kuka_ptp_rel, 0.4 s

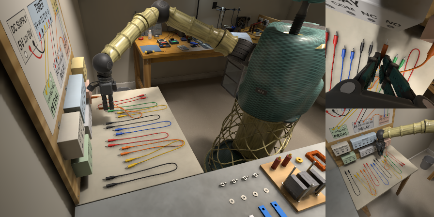R joints 127 50 36 83 -64 -70 45, 824 -495 90, 3 -2 -100, -45 -89 0, 10. Torso joints 572. Base. Camera 1171 255 676, -56 -57 -61, -73 69 3

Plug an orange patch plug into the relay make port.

PTP_REL {A1 -1.40, A2 -1.52, A3 0.50, A4 -3.55, A5 1.43, A6 -0.44, A7 -2.03}
GRIP(0.3)
